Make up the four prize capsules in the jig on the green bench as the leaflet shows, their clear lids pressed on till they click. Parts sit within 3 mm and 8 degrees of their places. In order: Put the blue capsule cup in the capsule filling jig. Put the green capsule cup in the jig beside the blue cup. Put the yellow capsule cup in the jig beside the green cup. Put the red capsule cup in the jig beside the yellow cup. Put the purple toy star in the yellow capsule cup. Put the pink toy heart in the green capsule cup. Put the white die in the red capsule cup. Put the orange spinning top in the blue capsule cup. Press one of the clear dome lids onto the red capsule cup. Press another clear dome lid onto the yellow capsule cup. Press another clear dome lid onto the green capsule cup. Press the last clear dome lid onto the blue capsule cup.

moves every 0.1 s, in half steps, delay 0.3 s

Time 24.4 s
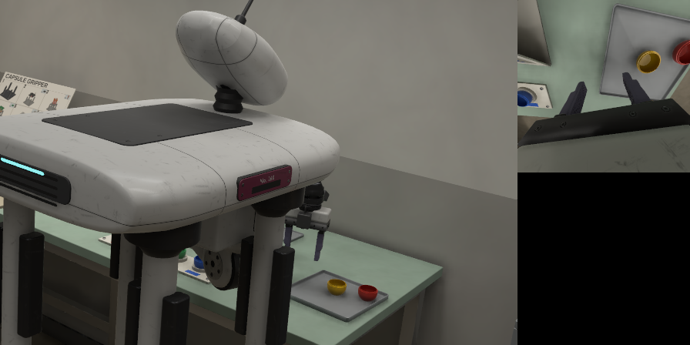C515 R547666676500600500596500472066e461606658

R534530491
R515524496
R504514499
hold
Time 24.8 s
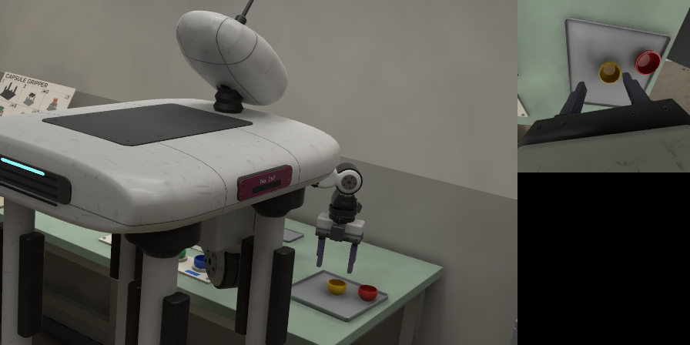C515 R563670671500600500596501471066e473607663

hold
hold
hold
R497512497
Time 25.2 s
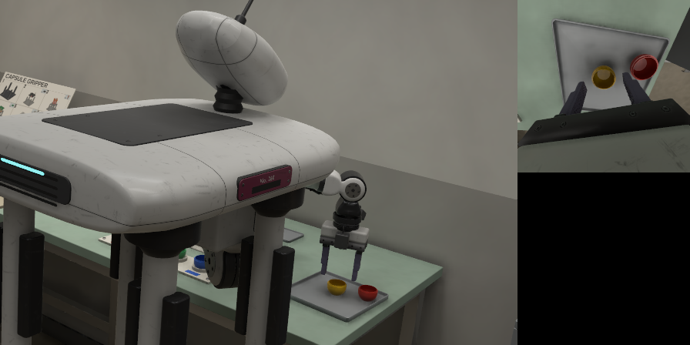C515 R565673670500600500596500471066e474608664

R498524494
R499530496
R499528498
R499520498
R500512500
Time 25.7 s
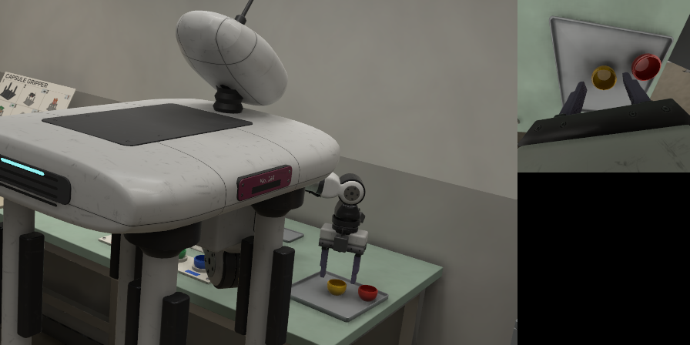C515 R564676670500600500596500471066e474610665

hold
hold
R500500500500500500477
hold
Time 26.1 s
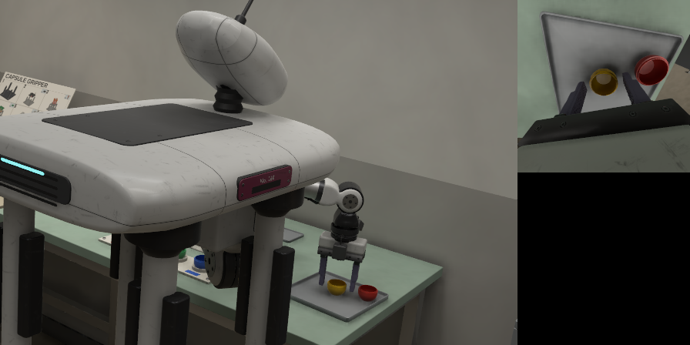C515 R564680670500600500596500470066e474612665

hold
hold
hold
hold
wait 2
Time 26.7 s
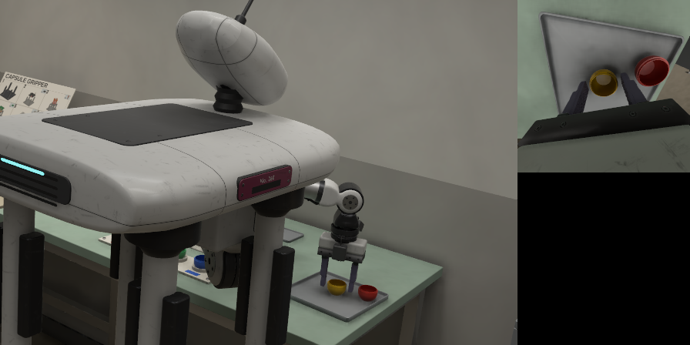C515 R564681670500600500596500470048e474612665

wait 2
R496478501
R488456502
R469442507
R446440516500498500500
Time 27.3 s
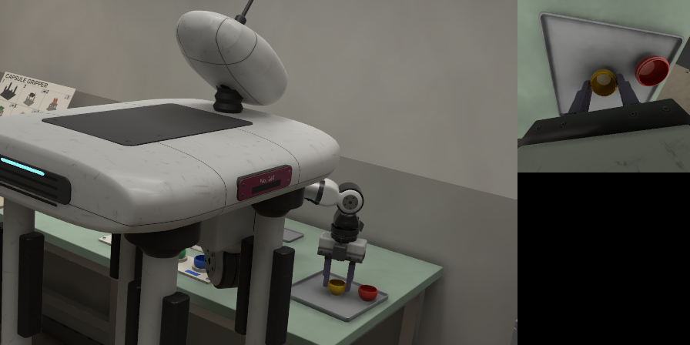C515 R564681670500600500596500470045e474612665

R413452526500496500500
R389470531498494501500
R377488535498492501500
R375496539500490500500
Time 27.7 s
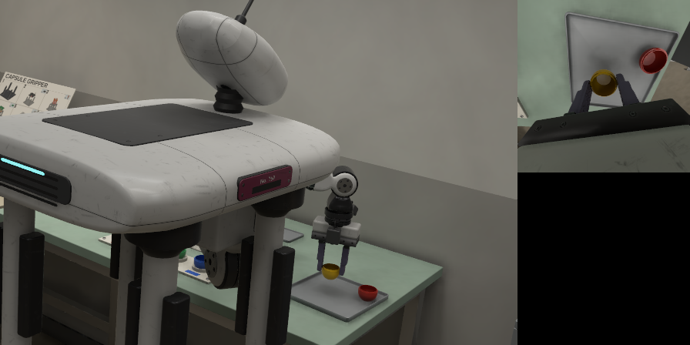C515 R558669672500600501596500471045e467607661

R375500539500490500500
R376500541500490500500e423506433
R376500544498488501500
R376502544498488501500
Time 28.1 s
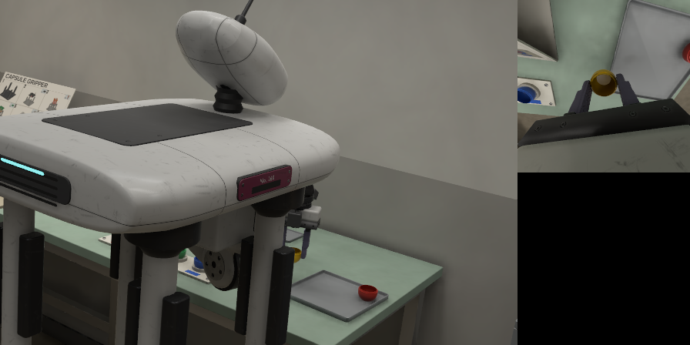C515 R532665679500600500597500477045e446607649

R377502542501488502500
R377500545501488502500
R377500545500490500500
R377502545500490500500
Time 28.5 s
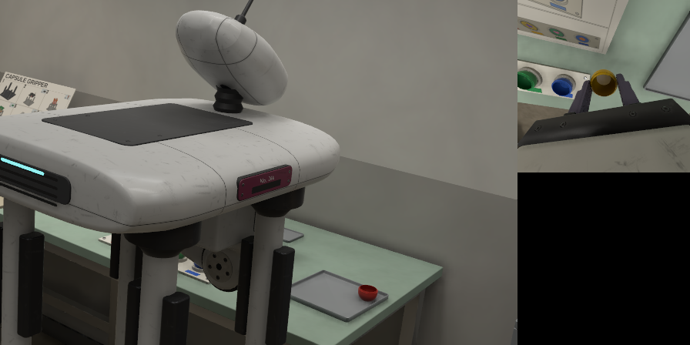C515 R502666690501600500599499486045e429610632

R378502547500490503500
R380500548500490503500
R386506546501492502500
R394514544501492502500
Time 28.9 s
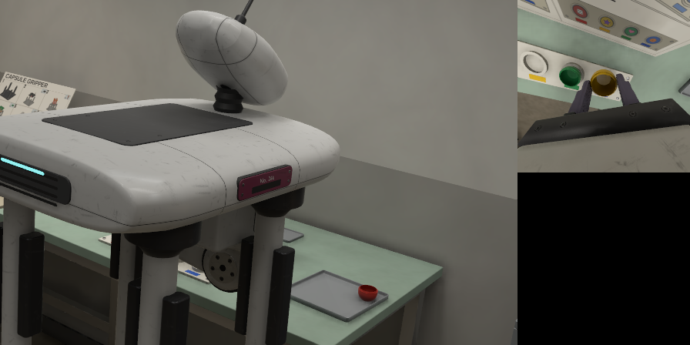C515 R475666700501600500600499494045e423613625

R415524535501494502500
R439532526501496502500
R467532516
R488526507
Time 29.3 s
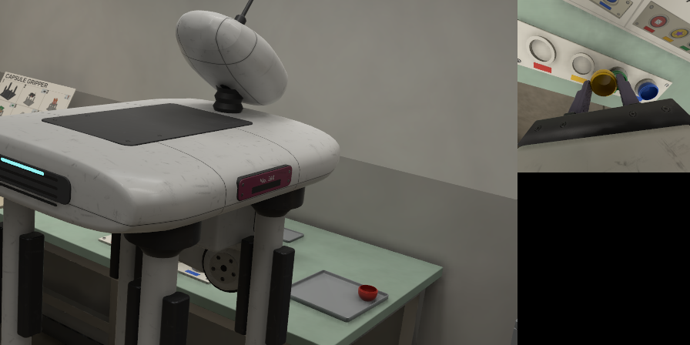C515 R453667709500600500600500500045e422615624

R497514503
hold
hold
hold
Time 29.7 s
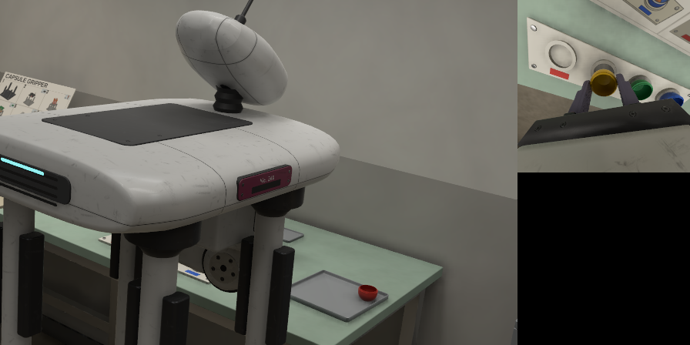C515 R444673713500600500600500502045e422619625

R501518502500500500496
R500532500500500500509
R500530500
R500518500500500500515
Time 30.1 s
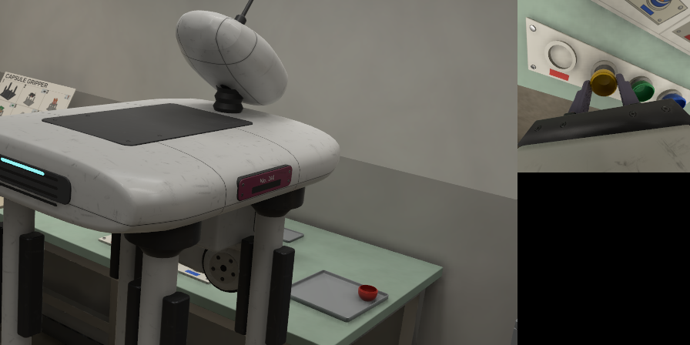C515 R444674713500600500600500502045e422619625

hold
hold
R500500500
hold
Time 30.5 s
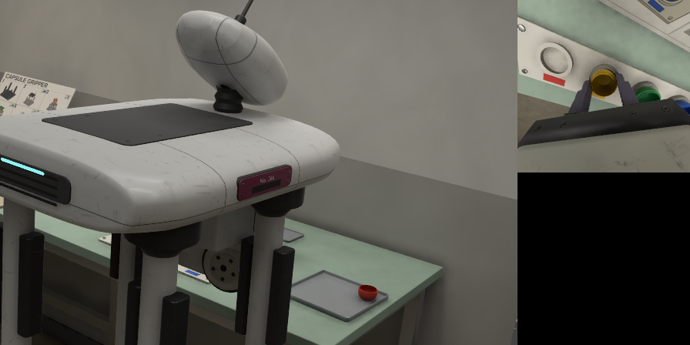C515 R444680713500600500600500501058e421622625

hold
R504480499
R510460497500500500506
R528446487
R549444478500498500500
R579456467
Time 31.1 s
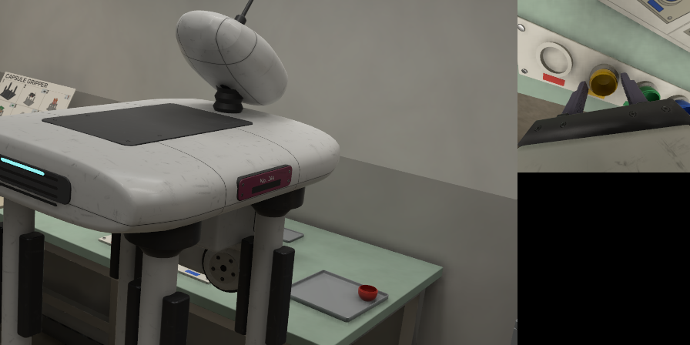C515 R444678713500600500600500502060e421621625

R601472460499498498500
R611486456499498498500
R614496454500498500500
R617500454500496500500
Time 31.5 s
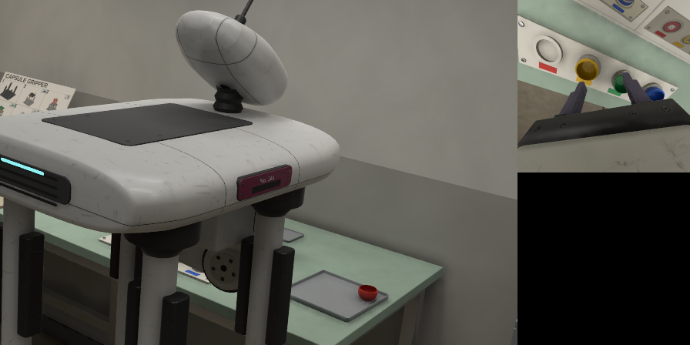C515 R455667708500600501600500502066e422615624

R617500457
R615500458499498498500e528482534
R617500457499496498500
R617500460
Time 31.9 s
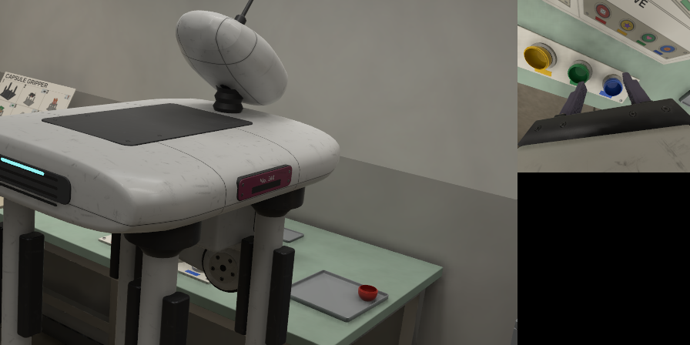C515 R480666698499600501600501505066e424612626

R617500460499498498500
R617500460499496498500
R618500461
R618500461500496500500
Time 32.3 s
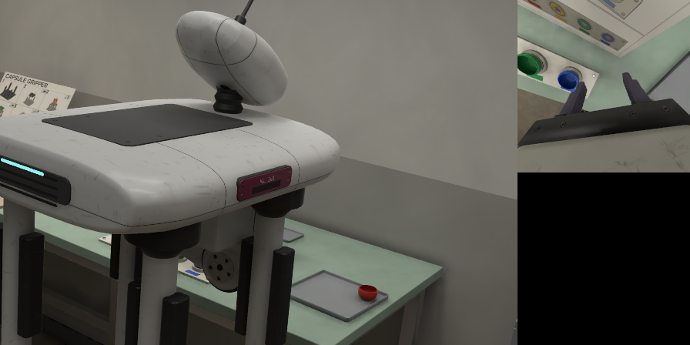C515 R505666689500600500600500507066e432608635

R618500464
R619500466502498499500
R619500466500496497500
R617500467e600488545
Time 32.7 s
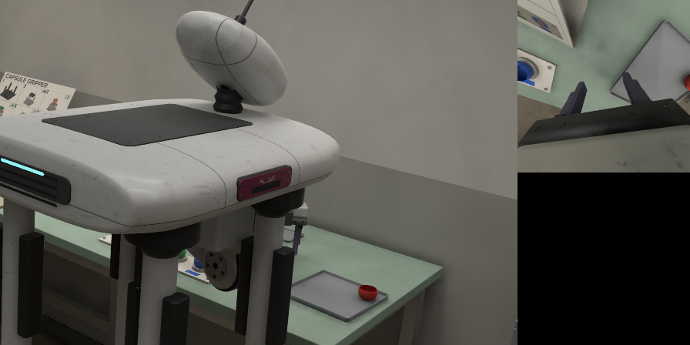C515 R531666680499600500600501510066e446605648

R617500467500498500500e605486538
R614506470e606494533
R605514474500498497500e600504525
R585522481500498497500
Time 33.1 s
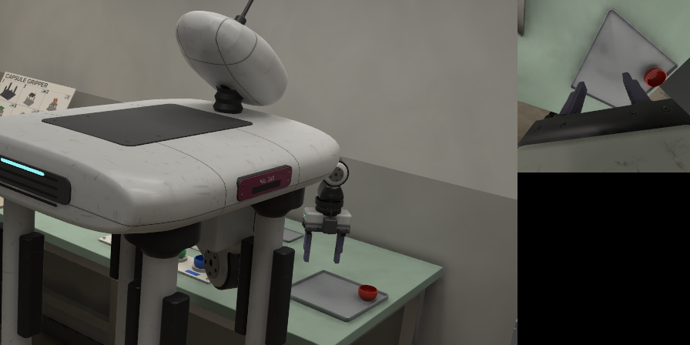C515 R560666671500600500599500512066e473601661

R560528485
R535530492
R516524497500500500500
R504514499
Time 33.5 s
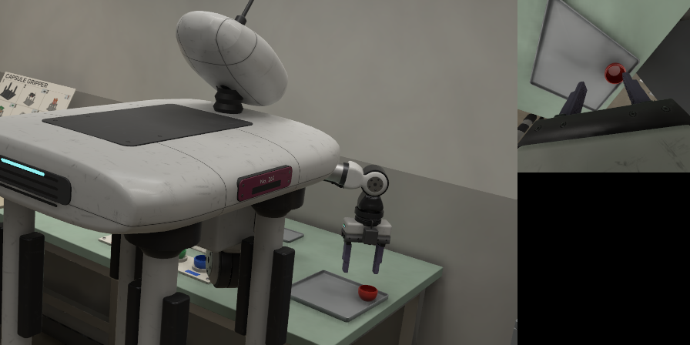C515 R580669666500600500599500514066e491603666

hold
hold
hold
hold
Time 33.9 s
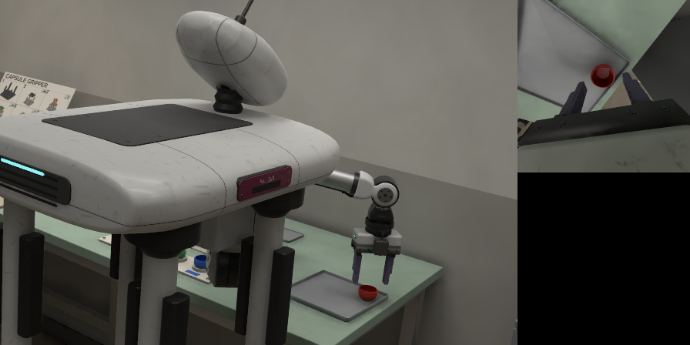C515 R584673665500600500599500514066e494605667

R497512500
R497524500
R497530500
R499528498
R499520498
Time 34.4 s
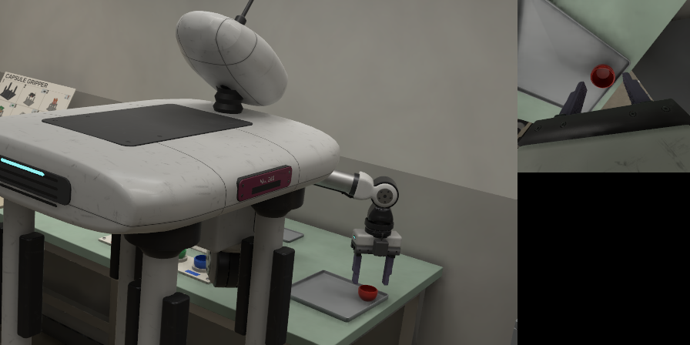C515 R583674665500600500599500514066e493605667

R500512500
hold
hold
R500500500500500500477
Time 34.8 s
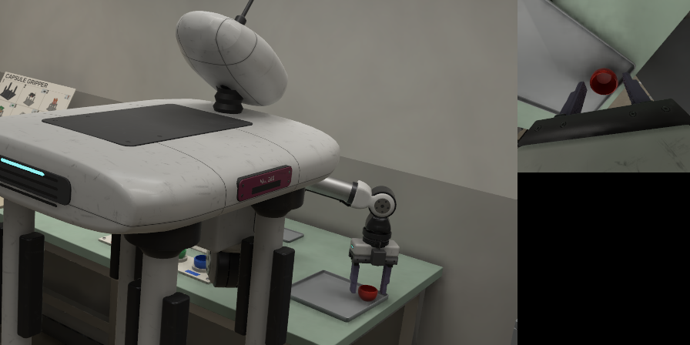C515 R583680665500600500599500514066e493608668

hold
hold
hold
hold
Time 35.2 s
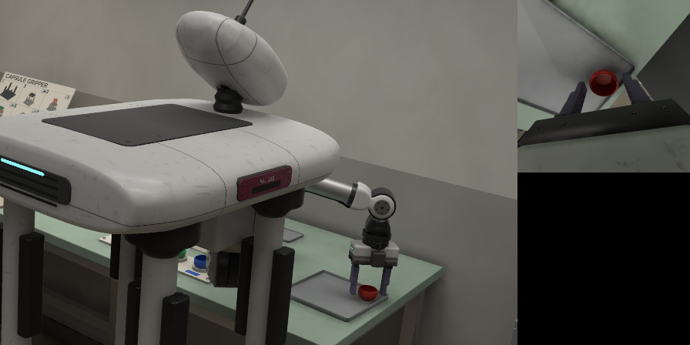C515 R583681665500600500599500514064e493608668

hold
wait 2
R497480500
R491458502
R469442507
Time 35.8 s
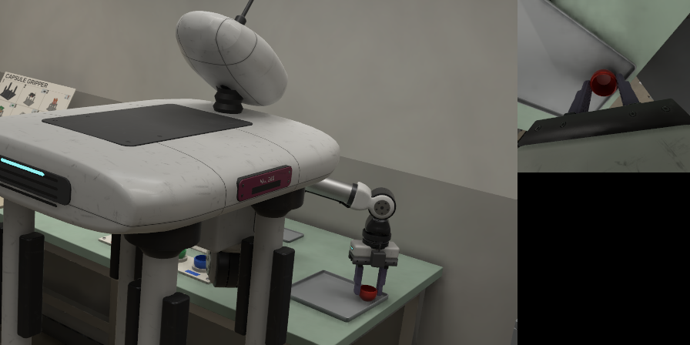C515 R583681665500600500599500514045e493608668

R444438514
R414452521500498500500e411502485
R390470527e390522481
R377486532500498500500e382520469
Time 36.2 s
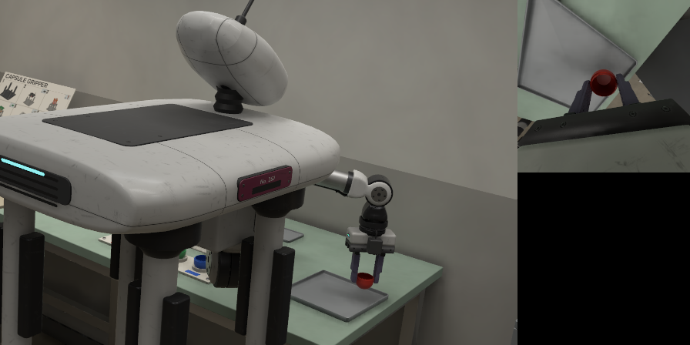C515 R578671666500600500599500514045e490604666

R374496535e385510456
R374500535498498501500e393512450
R374502538498496501500
R376502541
